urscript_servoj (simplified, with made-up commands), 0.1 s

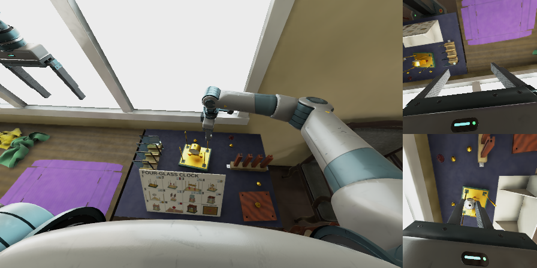R joints 72 17 -88 98 -108 89 0, 556 -7 1028, 0 0 -100, -99 15 0, 34. L joints 131 75 -120 99 101 -98 22, 510 553 1307, 0 0 -100, 0 100 0, 128. Torso joints 920. Base. Camera 129 7 1635, 58 4 -81, 7 -100 0
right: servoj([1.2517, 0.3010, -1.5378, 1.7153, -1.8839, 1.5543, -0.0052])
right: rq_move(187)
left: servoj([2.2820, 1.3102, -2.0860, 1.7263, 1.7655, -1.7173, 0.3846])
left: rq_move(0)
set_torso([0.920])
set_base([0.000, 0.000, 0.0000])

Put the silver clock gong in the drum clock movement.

right: servoj([1.2308, 0.1866, -1.5539, 1.6658, -1.9106, 1.5549, 0.0619])
right: rq_move(207)
left: servoj([2.2824, 1.3104, -2.0858, 1.7272, 1.7660, -1.7174, 0.3855])
set_base([0.000, 0.000, 0.0002])
